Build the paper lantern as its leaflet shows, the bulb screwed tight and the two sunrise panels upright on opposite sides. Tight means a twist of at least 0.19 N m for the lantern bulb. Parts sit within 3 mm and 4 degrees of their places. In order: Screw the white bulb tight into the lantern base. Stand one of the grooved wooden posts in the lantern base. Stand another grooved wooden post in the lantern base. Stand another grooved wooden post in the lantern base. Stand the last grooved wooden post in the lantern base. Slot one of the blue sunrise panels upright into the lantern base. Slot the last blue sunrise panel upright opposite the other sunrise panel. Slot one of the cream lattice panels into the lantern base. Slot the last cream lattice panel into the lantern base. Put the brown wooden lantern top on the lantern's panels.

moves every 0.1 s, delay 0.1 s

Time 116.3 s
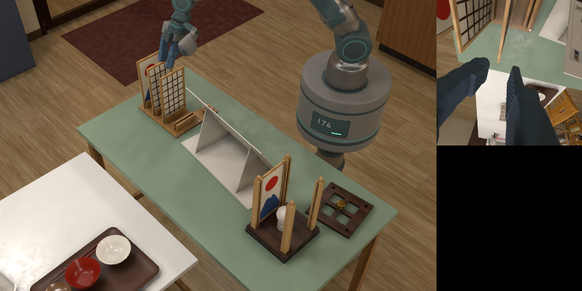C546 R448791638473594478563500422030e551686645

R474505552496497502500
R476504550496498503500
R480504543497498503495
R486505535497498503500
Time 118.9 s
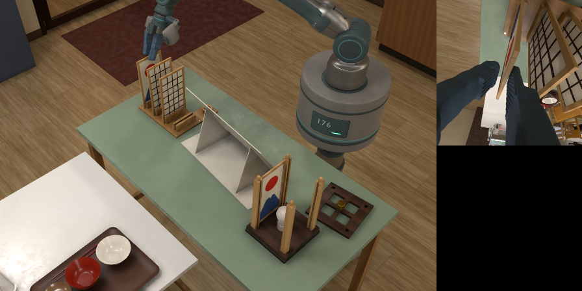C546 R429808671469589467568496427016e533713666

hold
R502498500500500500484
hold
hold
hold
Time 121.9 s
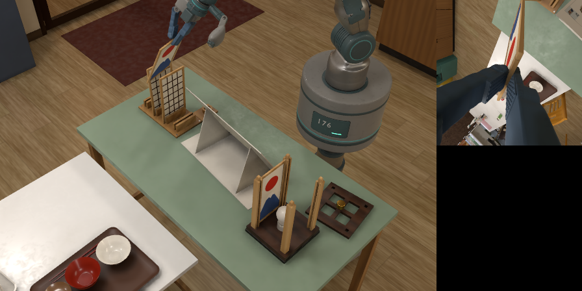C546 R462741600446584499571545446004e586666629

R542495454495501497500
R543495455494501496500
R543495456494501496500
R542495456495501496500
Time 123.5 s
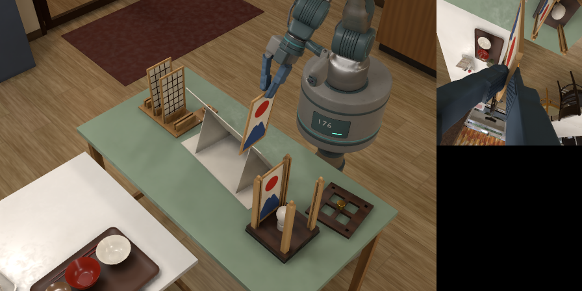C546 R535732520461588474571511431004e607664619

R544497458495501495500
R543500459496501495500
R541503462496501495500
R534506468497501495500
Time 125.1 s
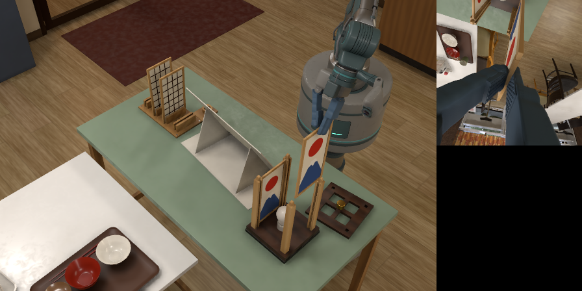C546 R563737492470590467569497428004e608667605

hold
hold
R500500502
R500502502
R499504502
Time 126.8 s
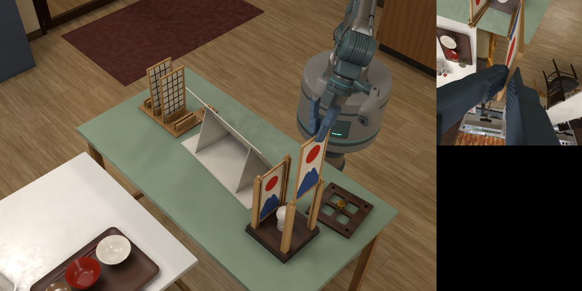C546 R562744493470589467569497428004e607668604

hold
R501498502
hold
hold
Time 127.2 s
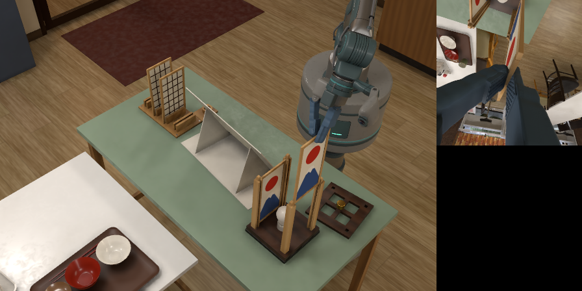C546 R562744493470589467569497428004e607667604

R500506501
R500514501
R500524501
R500531501
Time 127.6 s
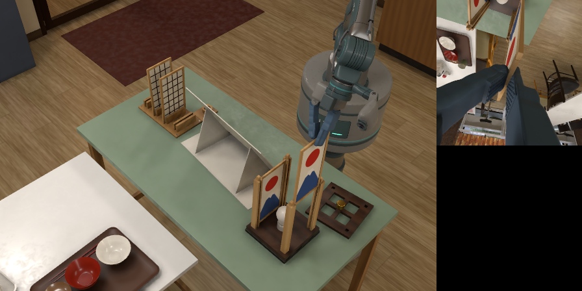C546 R562749492470589467569497428004e607668603

R500538502501500500500
R500540502
R500541502
R500541501
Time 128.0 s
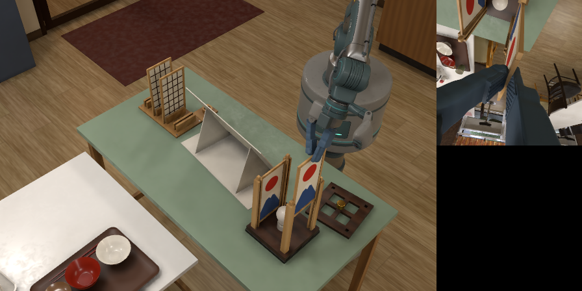C546 R562768493470590468569498428004e605670597

R500542501
R500542501
R501542502
R501540502
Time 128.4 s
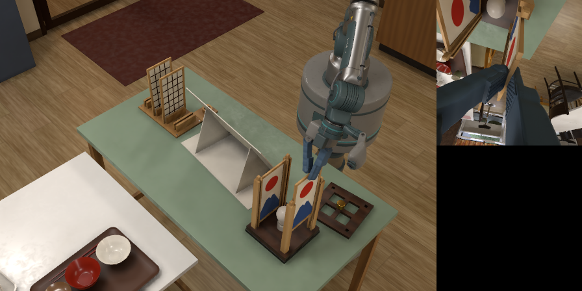C546 R562784493470590468569498428004e604673592

R500535501
R500530501
R500522502
R501514502
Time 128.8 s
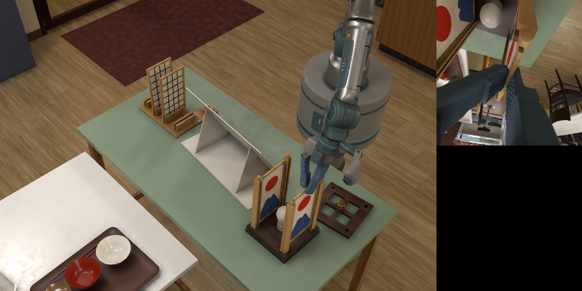C546 R562799493470590469569498428004e602678584

R500509502
R500507501
R500504501
hold
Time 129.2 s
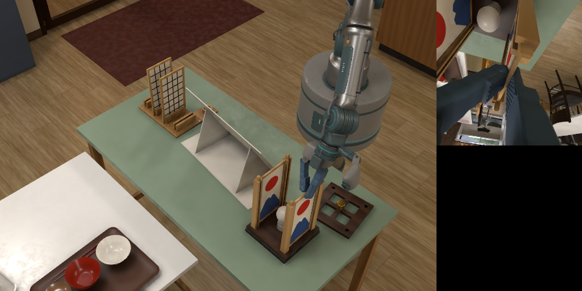C546 R562803493470590468569498428004e601680581

hold
R500500502500500500516
hold
hold
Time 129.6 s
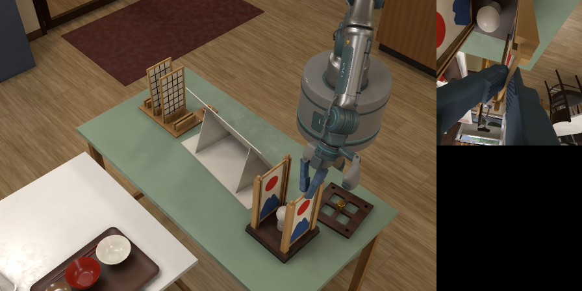C546 R562804493470590468569498428009e601680581

hold
R500498501
R501498500
R502498499
hold
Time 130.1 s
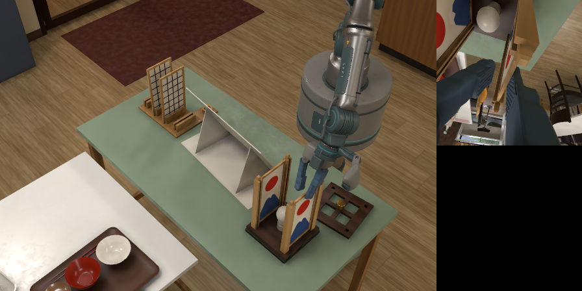C546 R562804493470590468569498428022e601680581

hold
hold
R501493501
R502485500
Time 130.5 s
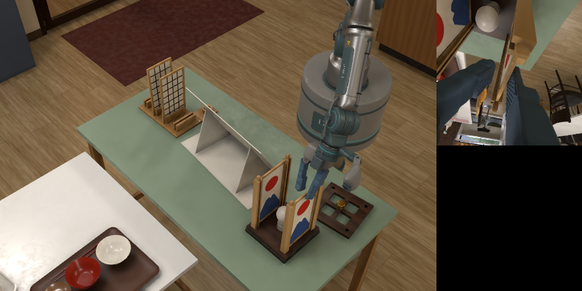C546 R563804492470590468569498428022e601680581

R503473499
R500466502
R490464513502501500500
R478469527504501499500
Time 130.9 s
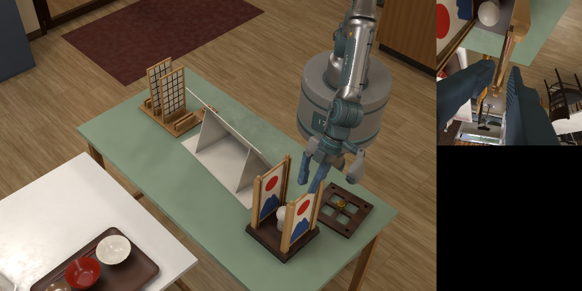C546 R563794492469590468569498428022e603677586

R468480539505501498500
R462491546505501498500
R460496549505501498500
R460496549504501498504
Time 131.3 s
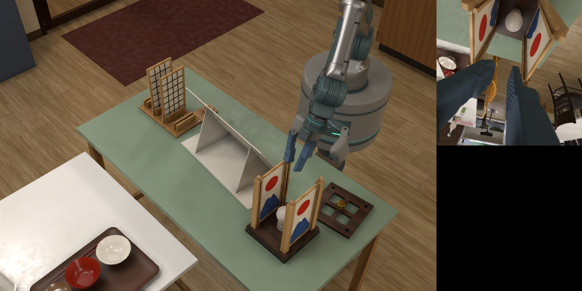C546 R549785509471592475568501427022e599671599

R461495549
R462495549502501499500
R462494550
R462495549
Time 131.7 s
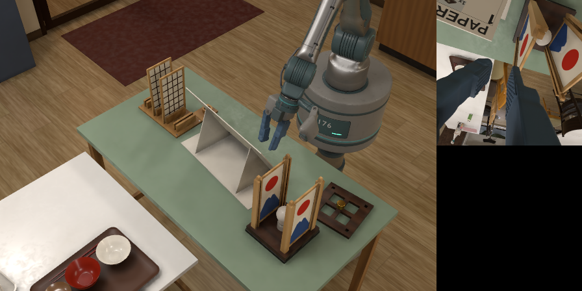C546 R535784527474594477568501426026e596668607

R462496549
R463497550502501500500
R463498550
R463499550
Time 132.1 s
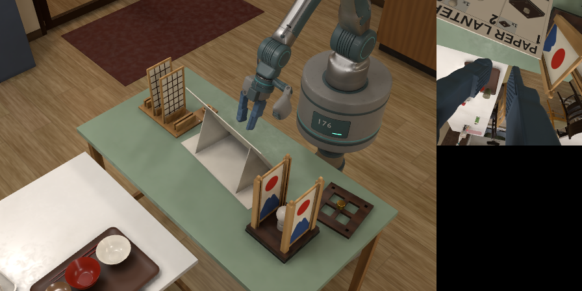C546 R518782548474594478567501426026e593667616

R464501551501501501500
R465502551
R466503552
R466504552501501501504
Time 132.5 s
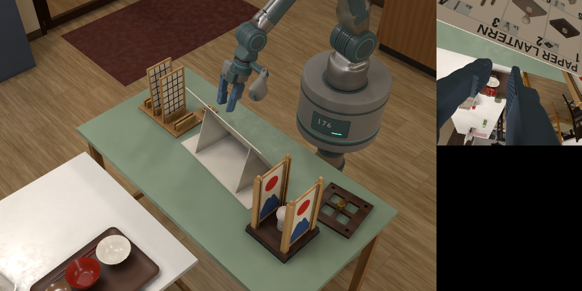C546 R503783569474594479567502426026e588667622

R467505552
R467505551
R468507552
R467508552500500502500
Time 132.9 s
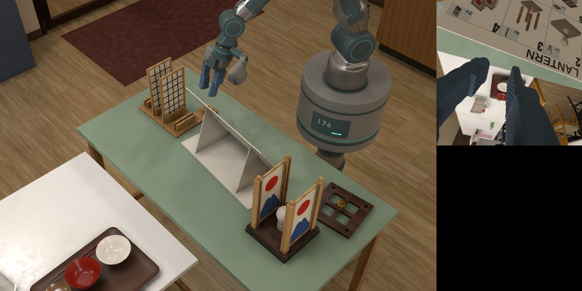C546 R488785591474594479567502425030e580669627

R468509552
R469508552500500502500
R470508552499500502500
R470508552498500503503
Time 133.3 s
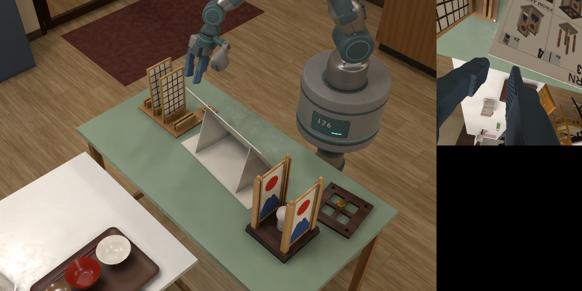C546 R473789616472593477567502426030e567674637

R471507551498500503503
R473506549498500503503
R478506541499500503495
R483507533499500504500
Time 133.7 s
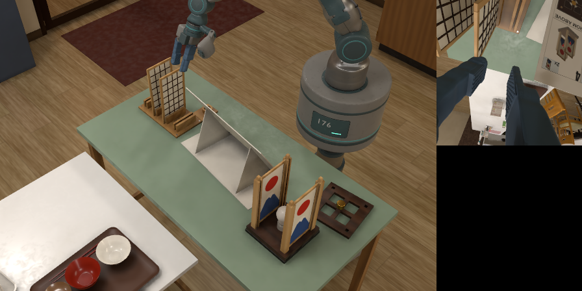C546 R462793635470592474568501426033e560679644

R490507520
R496507511
R499504504500500501500
hold
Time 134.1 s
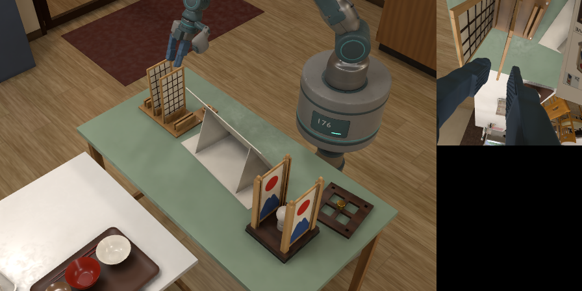C546 R456796645467590472568502426028e555683649

hold
hold
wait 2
R502498500
R503498500
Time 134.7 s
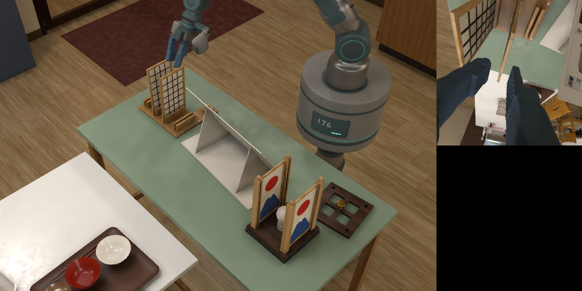C546 R456797645467590472568503426028e555683650

hold
R502499500
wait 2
R499502499
R497507497
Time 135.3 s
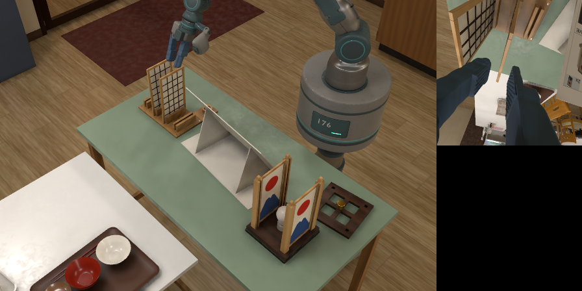C546 R456797645467590472568503426028e555683649

R497515497
R498519498500500500496
R499518501
R499514503500500500488
